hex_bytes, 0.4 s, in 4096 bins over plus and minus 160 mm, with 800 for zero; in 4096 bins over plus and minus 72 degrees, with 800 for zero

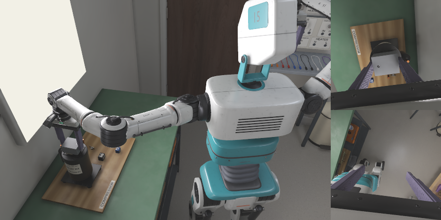R 510 555 1088, 0 100 0, 99 0 10, 128. L -413 861 795, -2 100 -2, -97 -2 23, 71. Base. Camera 1090, 0 64 77, 100 0 0

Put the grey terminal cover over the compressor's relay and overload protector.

8008008008008008000007F87FB87C800800800782800800800
